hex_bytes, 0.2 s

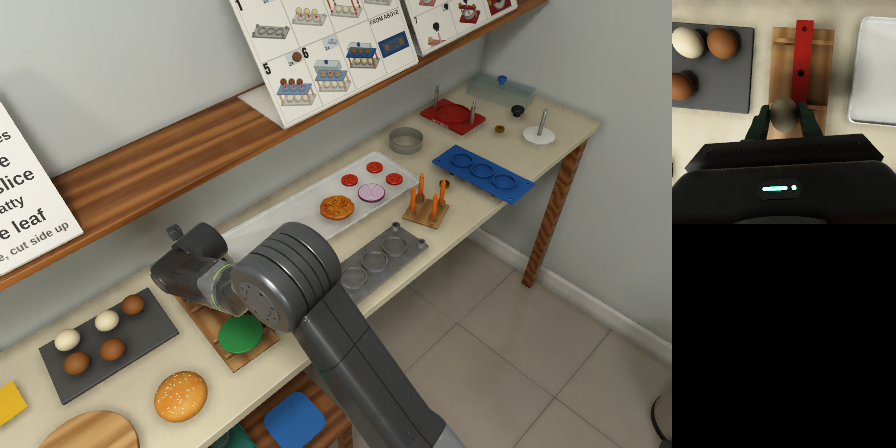R -352 853 674, -32 90 28, 66 0 75, 40. Base. Camera 935, -4 70 71, 100 5 0

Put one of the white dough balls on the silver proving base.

714A1B752800800800A85800800800
